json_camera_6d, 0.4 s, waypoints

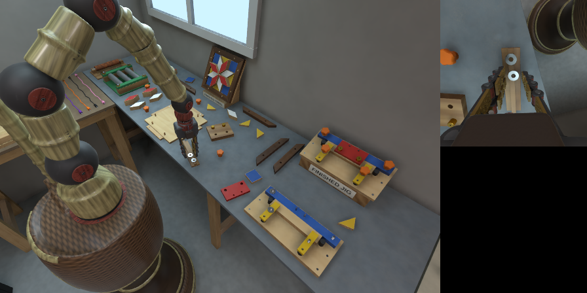R -139 27 1071, 1 70 71, -91 31 -29, 35. Base. Camera 820, -1 -70 -71
{"arm": {"position": [-0.139, 0.027, 1.071], "rotation": [0.422, 0.644, -0.638, -0.906, 0.309, -0.288], "gripper": 0.035}, "base": [0.000, 0.000, 0.000]}

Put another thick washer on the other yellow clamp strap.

{"arm": {"position": [-0.139, 0.031, 1.075], "rotation": [0.422, 0.645, -0.637, -0.906, 0.311, -0.286], "gripper": 0.035}, "base": [0.000, 0.000, 0.000]}
